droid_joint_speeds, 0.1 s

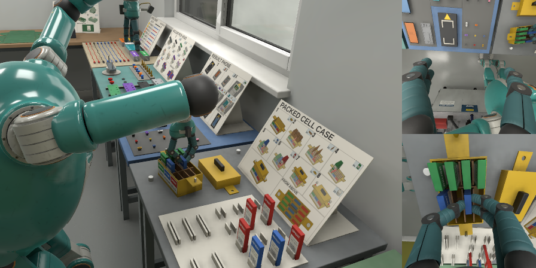R joints 119 37 -97 99 99 -69 75, 453 9 90, 4 0 -100, 99 16 4, 7, tips 0 -14 145, 12 10 146, -12 10 147. L joints 140 98 -83 104 -58 115 -48, 371 356 405, 0 -1 -100, 0 -100 1, 126, tips 0 75 145, 12 -74 147, -12 -74 147. Torso joints 433. Base. Camera 114 -907 696, 35 81 -46, 92 -38 5

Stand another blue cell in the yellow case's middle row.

[-0.01, 0.00, 0.00, -0.01, -0.01, 0.01, 0.00, 0.91, 0.000, -0.016, 0.003, 0.000, 0.015, 0.002, 0.000, 0.015, 0.001, 0.00, 0.00, 0.00, 0.00, 0.00, 0.00, 0.00, 0.00, 0.000, 0.000, 0.000, 0.000, 0.000, 0.000, 0.000, 0.000, 0.000, 0.000, 0.000, 0.000, 0.00]
